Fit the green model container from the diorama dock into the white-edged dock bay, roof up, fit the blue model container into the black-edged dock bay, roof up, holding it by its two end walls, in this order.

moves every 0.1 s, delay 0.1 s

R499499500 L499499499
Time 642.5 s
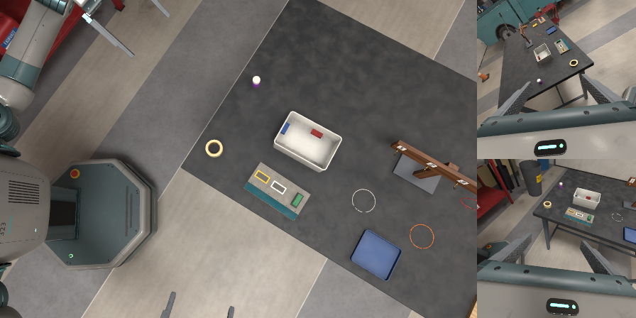C579 R475690202514566574597507476128e406698122 L440679366565559452429524434128e352708420

R499496500 L499496500
R499489499e501491501 L499489500e502491499
R499480499e501481501 L499480500e501481499
R498472499e501473501 L499472499e502474499
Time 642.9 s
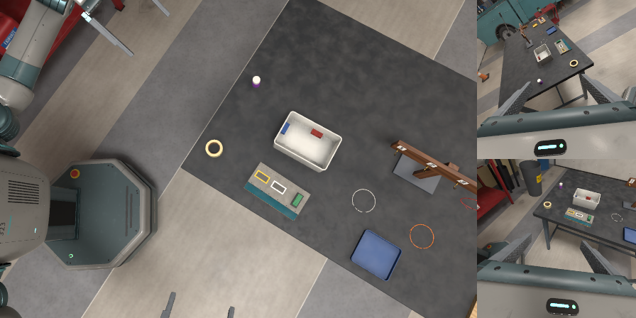C579 R476687203514566574597507476128e406695122 L440676366565559452429524434128e352705420

R498468499e501470501 L498468499e503471499
R499468500e501470501 L499468499e503470499
R499473500e501473501 L499472499e500472500
R499482500e501481501 L499481499e499481500
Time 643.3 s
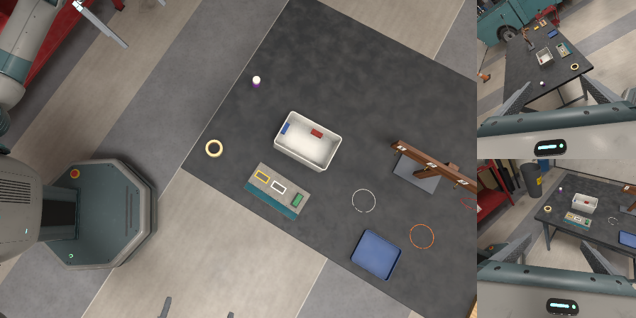C579 R475677203514566574597507476128e406685122 L440666366565559452429524434128e353695420

hold
R499496499
L499498500
hold
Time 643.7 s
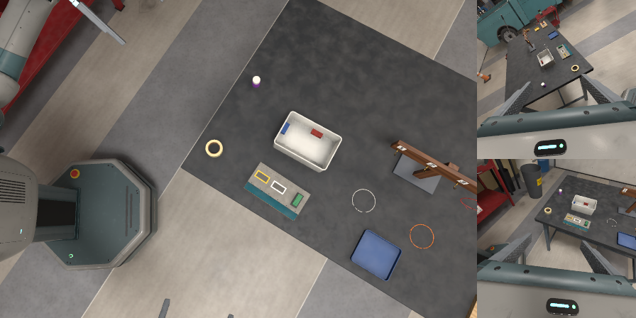C579 R475675202514566574597507476128e406683122 L440664366565559452429524434128e352693420

hold
R499499500
R503502503
R508507508501501499491
R518515517501503499500
R528522525502505498483
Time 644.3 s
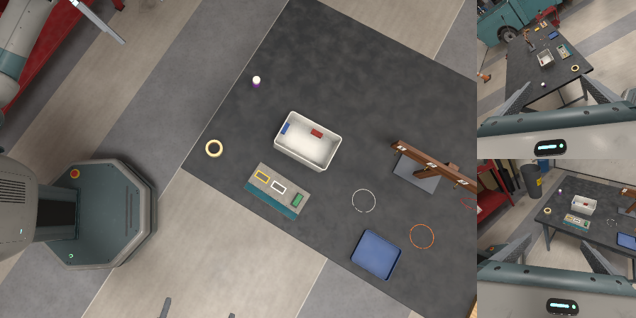C579 R477677204514566574597507475119e408684123 L440664366565559452429524434128e352693420

R536529533502506498500
R541533537502507497491
R543536540502507497500
R545536540503507497492
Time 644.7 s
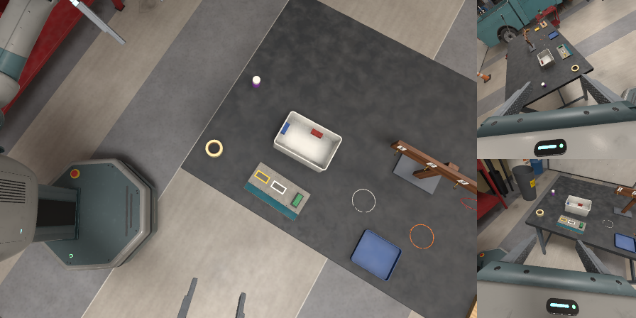C579 R489687215520564574595506469102e414689130 L440664366565559452429524434128e352693420

R545537540503507497500
R545536540503508496492
R545536540503508496500
R545536540502508496492
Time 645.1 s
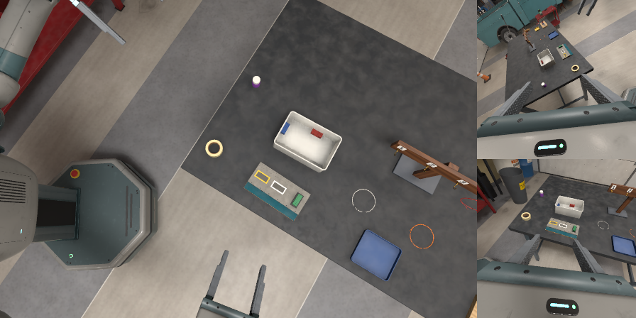C579 R504699228528561574592504462086e420695140 L440664366565559452429524434128e352693420

R545537541502508497500
R545536541503508497491
R545537540503508497500
R545536539503508496493
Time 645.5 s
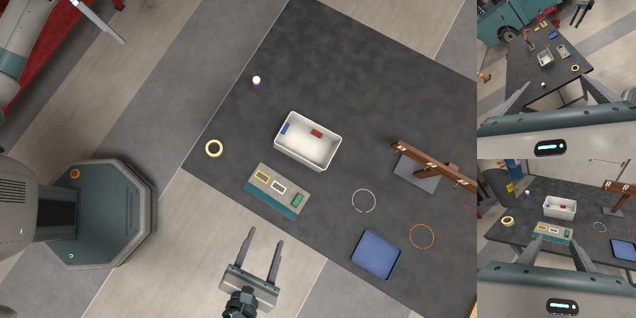C579 R519711242535558573589503455069e427701153 L440664366565559452429524434128e352693420

R544535538502508496500
R542533536502507496495
R536529532502506497500
R529524526502506498500
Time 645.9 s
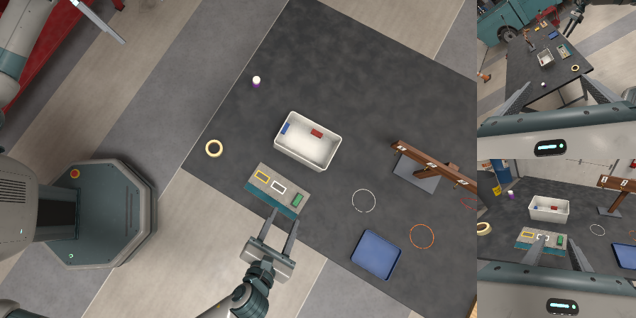C579 R534723255543555572586501448057e432706169 L440664366565559452429524434128e352693420

R521516518
R513509511
R507504505500502498500
R503501502
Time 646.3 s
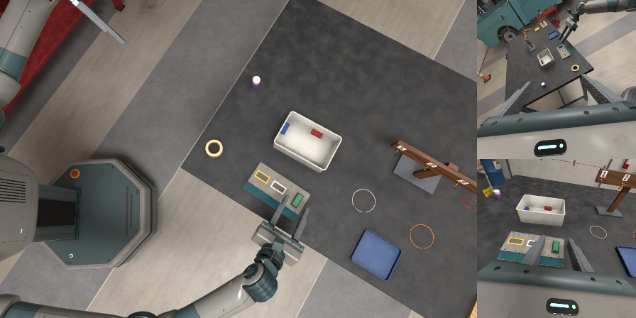C579 R540729261546553571584501445057e433707177 L440664366565559452429524434128e352693420

R501500500500501499500
hold
hold
hold
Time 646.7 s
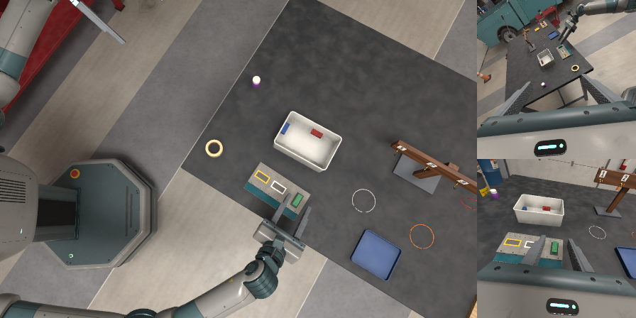C579 R541729262547553570583500444057e434707177 L440664366565559452429524434128e352693420

hold
hold
R498497498
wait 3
R498499499 L499499499
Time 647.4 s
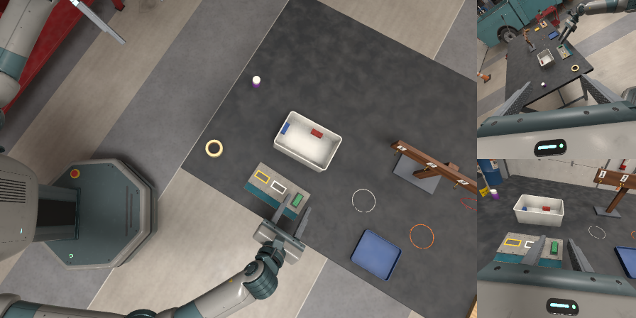C579 R541729262548553570583500444057e433707177 L440664366565559452429524434128e352693420

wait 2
R500505502500500500492
R502511505
R505520508500500500492
R506525509
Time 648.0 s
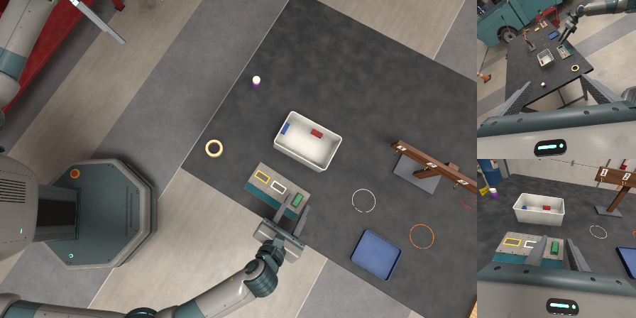C579 R542732263547553570583500444041e434708179 L440664366565559452429524434128e352693420

R505524508500500500492
R503518505
R501509502500500500494
hold
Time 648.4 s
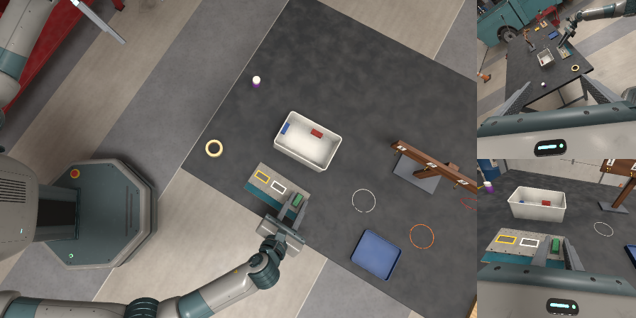C579 R544739265547553570583500444027e434711184 L440664366565559452429524434128e352693420

hold
R499499499500500500492
hold
R499499499500500500492
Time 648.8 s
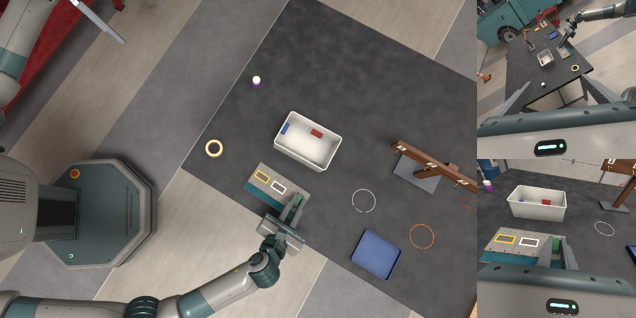C579 R544739266547553570583500445019e434711184 L440664366565559452429524434128e352693420

hold
R498499499500500500494
hold
R499498499501500500494
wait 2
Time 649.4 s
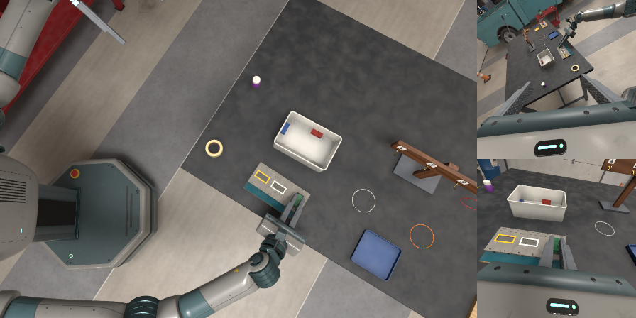C579 R544739266547553571583500445014e434711184 L440664366565559452429524434128e352693420

R498499499
R498499499
hold
hold
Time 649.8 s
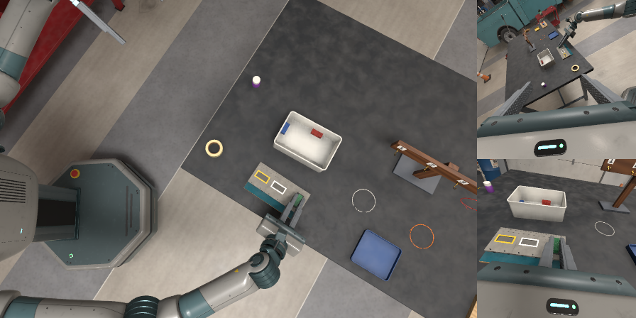C579 R544739266547553571583500445014e434711184 L440664366565559452429524434128e352693420

R499495500
R499491500499501499500
R498486500499504499500
R497484500499508500500
R496485500500514500500
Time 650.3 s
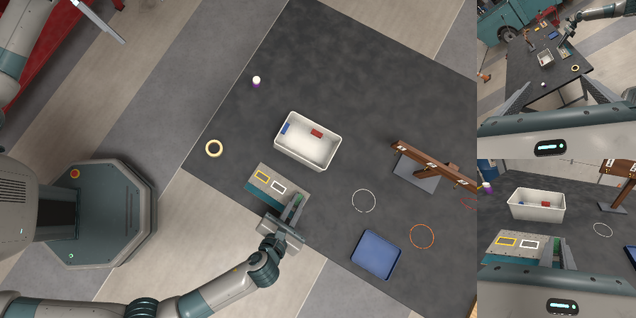C579 R544736266550553568581499441014e434709182 L440664366565559452429524434128e352693420

R495488501500519500500
R494492501501522500500
R493494502501523499500
R493495503501524499500
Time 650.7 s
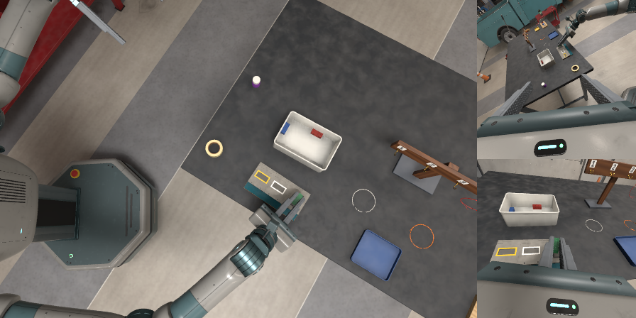C579 R542734266564554555565499424014e433708176 L440664366565559452429524434128e352693420

R493496503501525499500
R494496502501525500500
R494496501501525500500
R495496501501526499500
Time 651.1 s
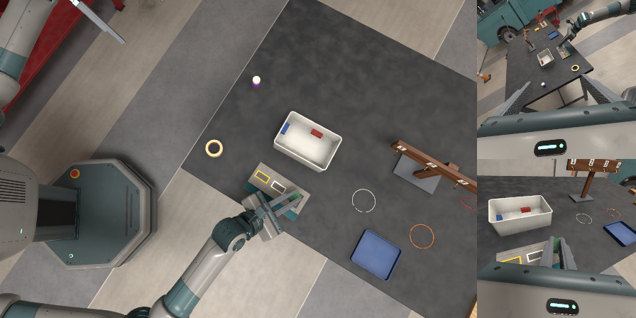C579 R540733267577553536542500409014e433710179 L440664366565559452429524434128e352693420

R495497500500526499500
R494498501500526499500e505499537
R494498501500525500500e507486538
R493498501500525500500e508476540
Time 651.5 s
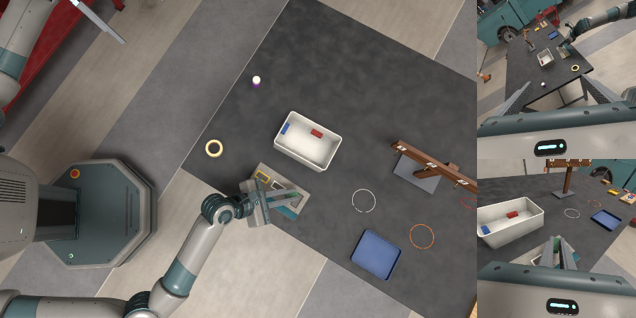C579 R539733268584553513515500401014e435710190 L440664366565559452429524434128e352693420

R494499501500525500500e506472542
R493499501500525500500e505469547
R493500501500525500500e503469553
R493499500500525500500e500469556
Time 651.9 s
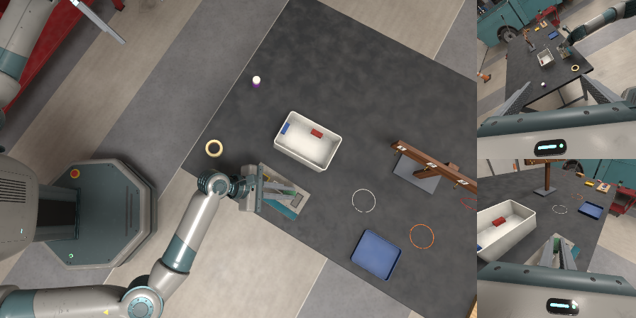C579 R537733269584553489487500401014e436700203 L440664366565559452429524434128e352693420

R493500500500525500500e496472561
R494500500500525500500e490478564
R494499501500523500500e487484569
R494498501500520500500e484489565
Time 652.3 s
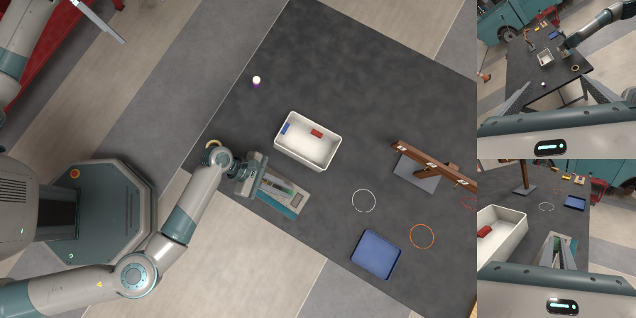C579 R536734269578553466460500409014e434692222 L440664367565559452429524434128e353693420

R494498500500516500500
R494499499500511500500
R496499499500507500500
hold
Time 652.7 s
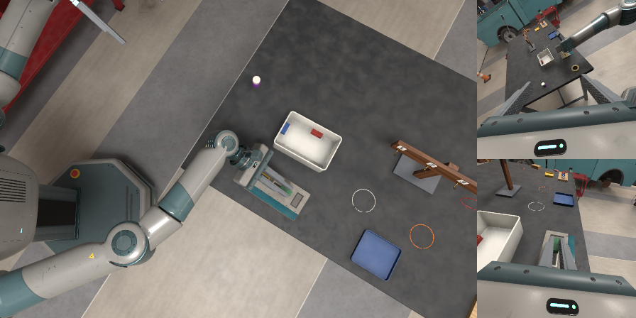C579 R534734270571553454446500416014e430690236 L440664366565559452429524434128e352693420

R498499499500502499500
hold
hold
R498499498500501500500
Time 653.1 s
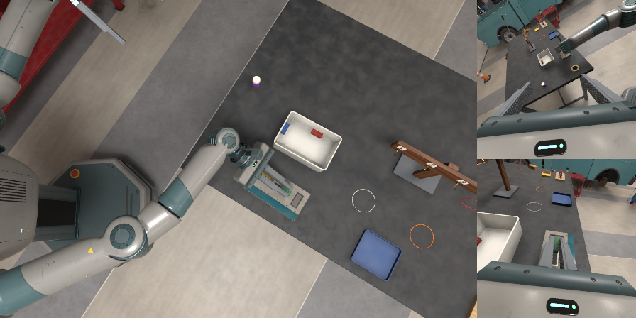C579 R534734270571552453445500417014e429691238 L440664366565559452429524434128e352693420

hold
R498499499
hold
hold
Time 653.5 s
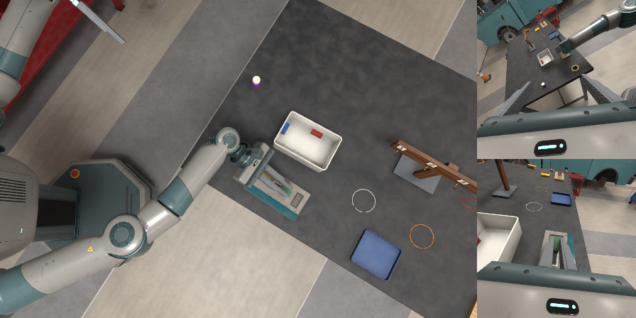C579 R534734270570553452444500417014e429691239 L440664366565559452429524434128e352693420

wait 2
R496501500
R493503502
R490505505
R488506507
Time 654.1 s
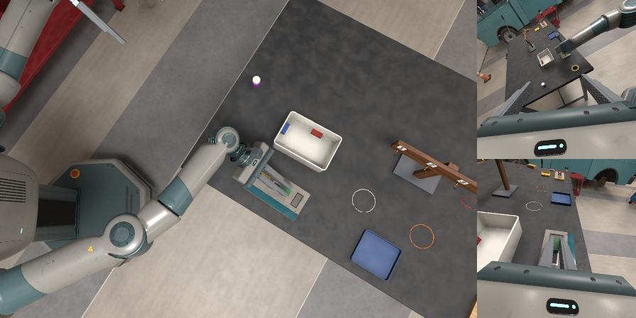C579 R533735271571552452444500417014e429691239 L440664366565559452429524434128e352693420

R489506506500499500500
R491505505
R494503501
R496502500
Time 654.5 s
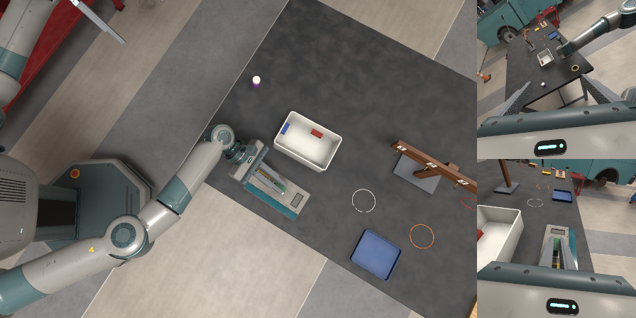C579 R530737273571552453445500417014e429692238 L440664366565559452429524434128e352693420

R498501499
hold
hold
hold
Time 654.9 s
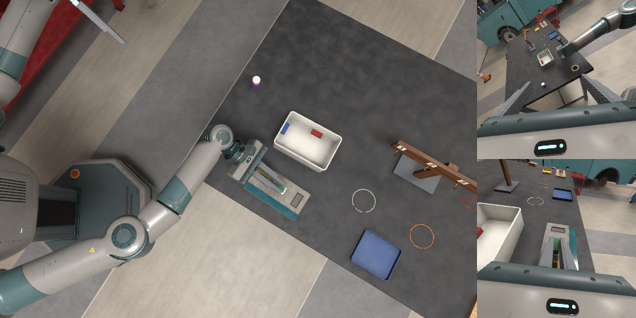C579 R530738273571552453445500417014e429693238 L440664366565559452429524434128e352693420

R498500498
hold
R498501498
R499501499
R499503499
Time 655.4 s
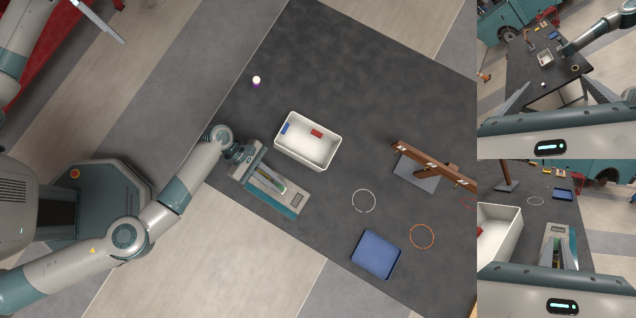C579 R530738273571552453445500417014e429693238 L440664366565559452429524434128e352693420

R499503499
hold
hold
R498500499
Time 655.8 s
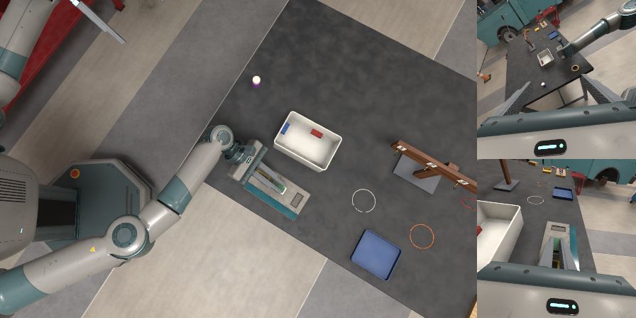C579 R530739273571552453445500417014e429694238 L440664366565559452429524434128e352693420

hold
hold
R498500499500500500513
hold
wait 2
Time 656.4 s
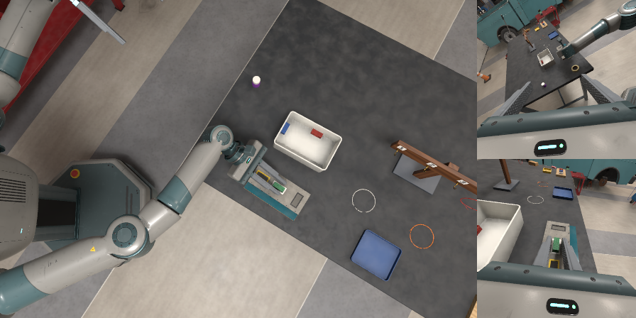C579 R530740273571552453445500417027e429694238 L440664366565559452429524434128e352693420

R499495498
R499490498
R497484499500500500503
R494477501
R493476503
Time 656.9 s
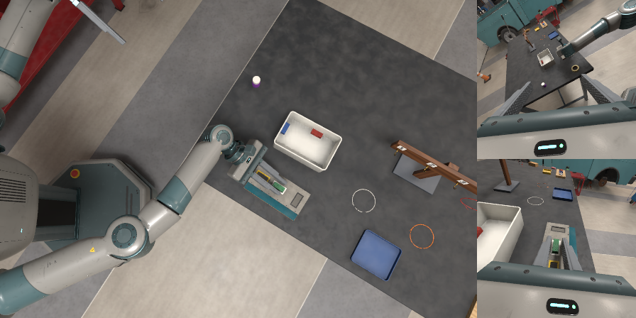C579 R530737273571552453445500417030e429691238 L440664366565559452429524434128e352693420

R492480503
R494487502
hold
hold
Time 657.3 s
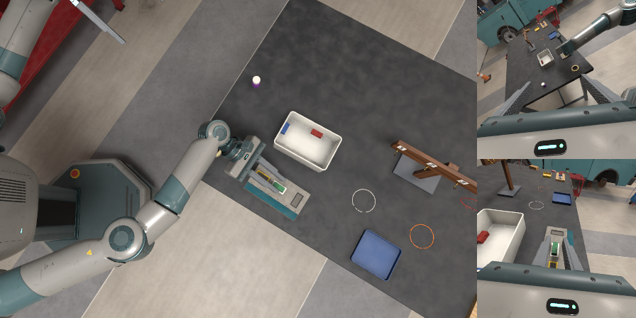C579 R528731274571552453445500416030e430688237 L440664366565559452429524434128e352693420

hold
hold
R498493497500500500512 L503501495
R497488492500498500516 L510505491500499500493
R496482480501495500500 L521512484499498501500
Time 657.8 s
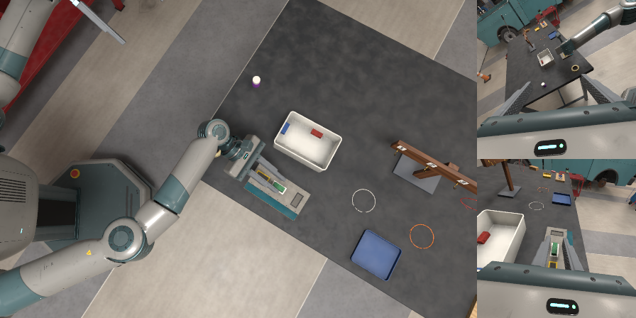C579 R528730274571552453445499416046e430687236 L441664366565559452429524434127e354693420

R495478465501491500500 L531518476498497501494
R493475451501488501500 L541523470497497501500
R491474443501486502500 L547526465497496501494
R489474439500485502500 L549528464497496501500
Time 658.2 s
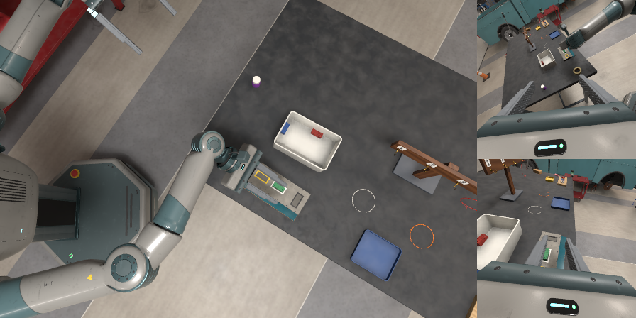C579 R526723263575553461454500411046e436681210 L452670359565558452431522431109e363698416

R489473438500484502500 L550529463497495502494
R489474437500483502500 L550530463497495502500
R489473437501483502500 L551530463497495501494
R489474437501484502500 L551530463497495501500
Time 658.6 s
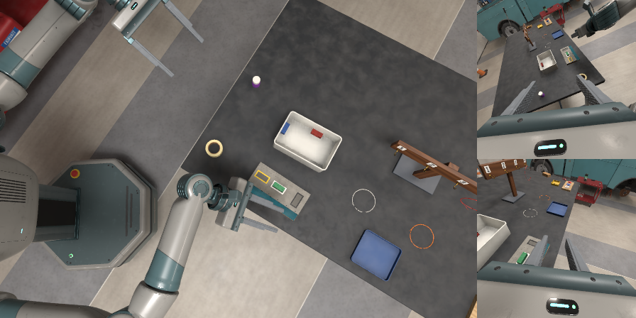C579 R524715244580554476471499404046e435675178 L469680347566558453434517427097e377704408

R490473438501484502500 L552529463497495501494
R490474440500484502500e470489424 L551529463497496501500
R491476444500485502500e467490430 L551529464497496501494
R491479452501487501500 L551530464497495501500
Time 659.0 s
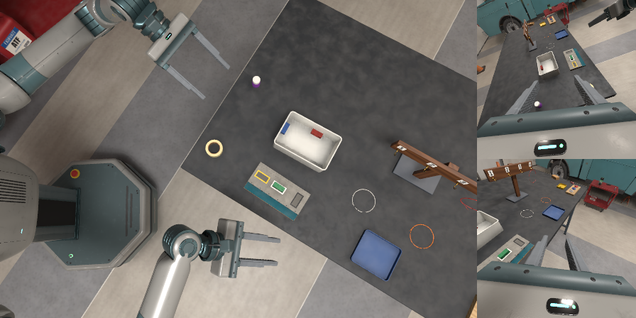C579 R521706224582556491489499401046e426672151 L486690335567558454437513424085e390709398

R492483460501490501500 L551530464497495501493
R494487471501492501500 L552530463497495501500
R496491480 L552530464497495501494
R498495490500497500500 L552529464497495501500
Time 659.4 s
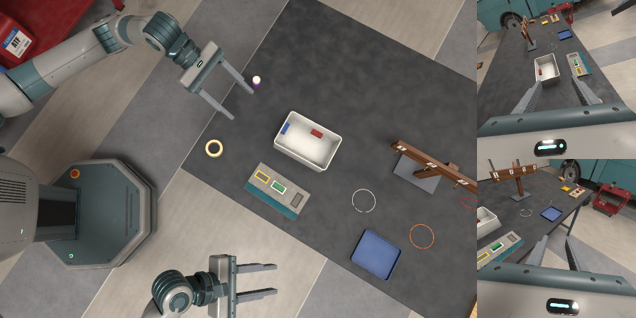C579 R519701211582557501501500400046e418671138 L503701323569558455440509420072e401714386

L551530464497495502494
R499498499 L551530464497495502500
L551529464497495501495
L549528466497495501500
